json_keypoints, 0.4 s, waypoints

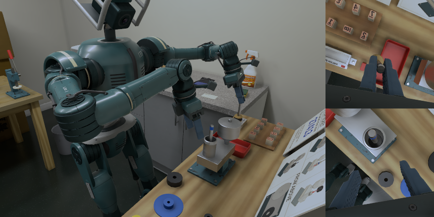R 429 -14 196, 21 20 -96, 83 -55 7, 66. L 462 299 206, 39 7 -92, 16 -99 0, 11. Base. Camera 738 -570 573, -56 71 -43, 78 62 1
{"right": {"points": [404.4, -38.3, 311.1, 393.7, 9.7, 193.5, 465.2, -37.5, 199.1]}, "left": {"points": [415.5, 291.4, 316.3, 464.5, 284.0, 205.9, 459.6, 314.7, 206.1]}, "base": [0.0, 0.0, 0.000]}

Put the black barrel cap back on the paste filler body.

{"right": {"points": [398.3, -68.9, 263.9, 361.1, -46.9, 142.1, 455.7, -60.9, 148.4]}, "left": {"points": [415.1, 291.2, 316.9, 463.2, 289.2, 206.6, 460.0, 309.3, 206.7]}, "base": [-0.1, -0.1, 0.000]}
